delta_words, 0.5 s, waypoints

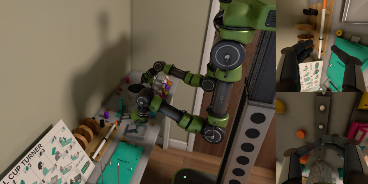R 68 906 1446, -9 100 2, 98 9 -16, 1, tips 0 -9 129, 12 7 130, -12 11 132. L -61 823 966, -68 71 21, 67 71 -21, 47, tips 0 33 145, 12 -31 147, -12 -31 147. Base. Camera 1751, 1 53 85, 100 -2 0

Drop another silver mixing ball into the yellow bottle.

R right 105 up 63 away 57 cw 15 close 1t500502499i500500500m500496498 L right 0 tipaway 0 open 1t500500500i500499500m500499500
